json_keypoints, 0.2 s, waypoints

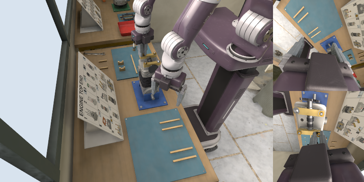R 422 -33 272, 0 0 -100, 96 29 0, 12. L 398 269 282, 0 0 -100, 70 -72 0, 94. Base. Camera 587 657 787, -12 -65 -75, -98 21 -2
{"right": {"points": [421.4, -33.2, 392.1, 406.6, -38.0, 272.1, 437.4, -28.6, 272.2]}, "left": {"points": [397.9, 269.0, 402.2, 437.9, 227.9, 282.4, 358.7, 309.8, 282.1]}, "base": [0.0, 0.0, 0.000]}

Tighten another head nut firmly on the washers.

{"right": {"points": [421.6, -33.2, 392.5, 408.1, -31.2, 272.5, 435.8, -36.1, 272.6]}, "left": {"points": [397.8, 268.5, 402.4, 437.8, 227.5, 282.5, 358.6, 309.4, 282.2]}, "base": [-0.1, 0.0, 0.000]}
